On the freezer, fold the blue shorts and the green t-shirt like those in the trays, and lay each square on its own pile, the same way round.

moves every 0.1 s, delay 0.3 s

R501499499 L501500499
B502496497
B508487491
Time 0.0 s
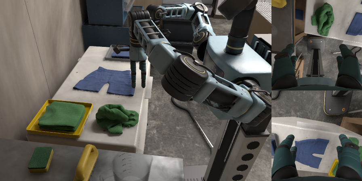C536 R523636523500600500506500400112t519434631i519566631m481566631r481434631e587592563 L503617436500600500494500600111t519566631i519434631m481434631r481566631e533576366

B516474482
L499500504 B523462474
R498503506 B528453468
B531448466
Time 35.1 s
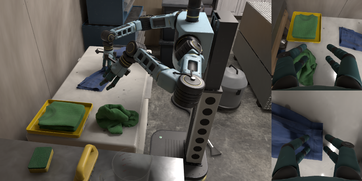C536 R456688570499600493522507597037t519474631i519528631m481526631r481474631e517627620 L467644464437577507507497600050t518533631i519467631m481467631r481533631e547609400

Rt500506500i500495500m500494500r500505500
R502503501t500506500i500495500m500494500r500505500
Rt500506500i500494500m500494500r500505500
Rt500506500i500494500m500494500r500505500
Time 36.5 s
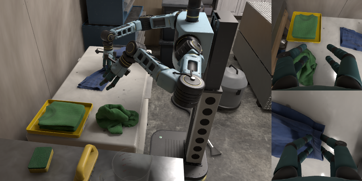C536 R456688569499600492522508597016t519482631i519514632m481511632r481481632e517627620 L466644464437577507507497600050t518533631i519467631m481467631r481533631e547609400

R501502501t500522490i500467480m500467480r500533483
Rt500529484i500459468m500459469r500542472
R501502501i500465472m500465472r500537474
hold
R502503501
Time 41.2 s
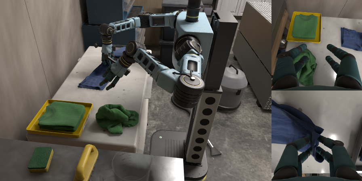C536 R455676567500600494523506597002t518487629i519504629m481504629r481487630e515622619 L466644464437577507507497600050t518533631i519467631m481467631r481533631e547610400

R499479491
R499477492501501500500
R499475492
R499474493
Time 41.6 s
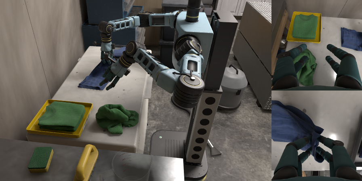C536 R454670564500600494523506597002t518487629i519504629m481504629r481487630e514619617 L466644464437577507507497600050t518533631i519467631m481467631r481533631e547610400

R499473494501501500500
R499473495
R499471496501501500500
R499470497501501500500
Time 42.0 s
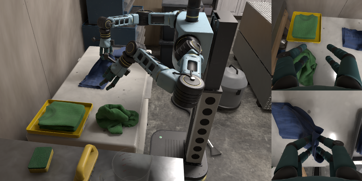C536 R454663561499600495524505597002t518487629i519504629m481504629r481487630e512617615 L466644464437577507507497600050t518533631i519467631m481467631r481533631e547609400

R500469499501502500500
R500468500501504500500
R500466503501506500500
R501464506501509500500e499478497
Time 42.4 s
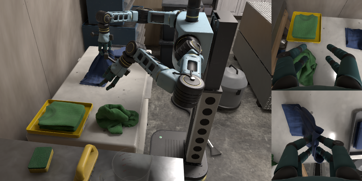C536 R453653560500600496525504597002t518487629i519504629m481504629r481487630e510611612 L466644464437577507507497600050t518533631i519467631m481467631r481533631e547610400

R501461509501510500500e501474499
R502460512501511500500e502470500
R502460515501512500500e504469501
R503462517501512499500e506470502
